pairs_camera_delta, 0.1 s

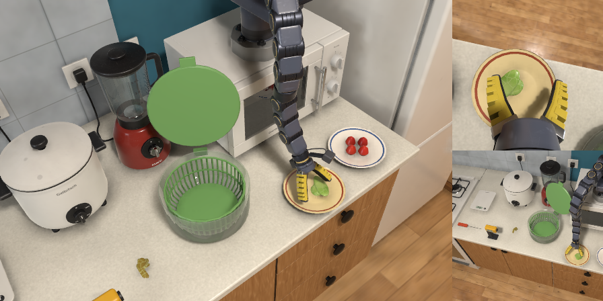R 246 103 1172, 44 85 29, -73 53 -43, 72. Camera 992, -6 -68 -73

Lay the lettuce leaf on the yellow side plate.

position x=-7 y=-21 z=-21 rotation rx=-0.2 ry=+0.1 rz=+0.0 grip=-1
